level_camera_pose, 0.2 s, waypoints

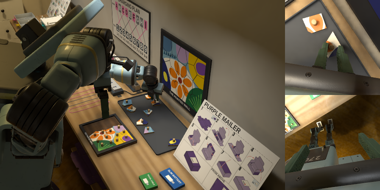R -124 579 849, 0 100 0, 22 0 -97, 110. L 65 1027 1554, 14 93 35, 93 0 -36, 21. Base. Camera 1873, 0 54 84, 100 0 0
R469645462500600500522500403110 L516757639514593535593500464021 B500500500

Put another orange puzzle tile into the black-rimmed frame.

L516760639
